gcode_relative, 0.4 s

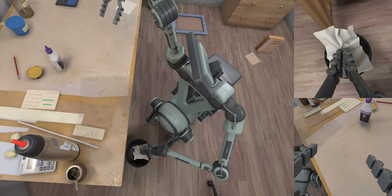R 300 -565 1112, 71 21 -67, 1 -96 -28, 116. L 535 37 448, 41 -37 -83, -67 -74 0, 2. Camera 631 47 1682, -32 -24 -92, -75 66 8

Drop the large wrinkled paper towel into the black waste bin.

T2 G91 G1 X5.1 Y-9.7 Z-95.2 A-0.3 B-0.3 C-0.3 S0.0
